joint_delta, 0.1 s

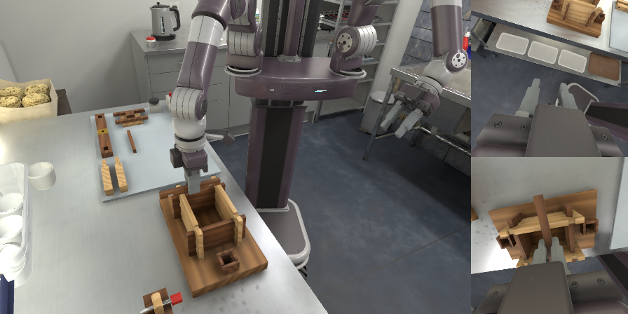R joints 18 45 20 71 -1 44 51, 522 -343 178, 0 -1 -100, -93 -37 0, 11. L joints 29 4 43 106 62 49 -143, 396 205 273, 31 -59 -75, -89 -46 0, 36. Torso joints 800. Base. Camera 1088 -285 673, -81 7 -58, 5 100 4

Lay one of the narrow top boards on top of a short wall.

R463552479445504519534489 L500501500500500500500500 B500500500
